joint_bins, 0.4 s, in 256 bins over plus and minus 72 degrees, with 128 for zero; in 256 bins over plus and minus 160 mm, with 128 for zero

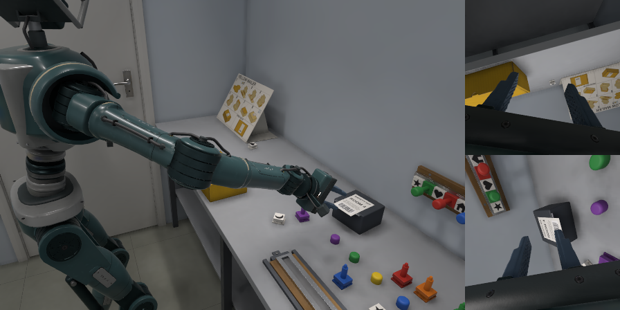R joints 64 66 -91 72 19 -16 -12, 621 -531 927, 84 -17 -52, -51 11 -85, 36. L joints 49 67 -101 137 -11 -68 62, 368 218 891, 75 -6 -66, 42 81 40, 70. Torso joints 457. Base. Camera -85 -987 1456, 53 72 -44, 81 -59 0

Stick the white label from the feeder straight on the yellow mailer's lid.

128 128 128 128 128 128 128 83 128 128 128 128 128 128 128 163 128 120 95 139
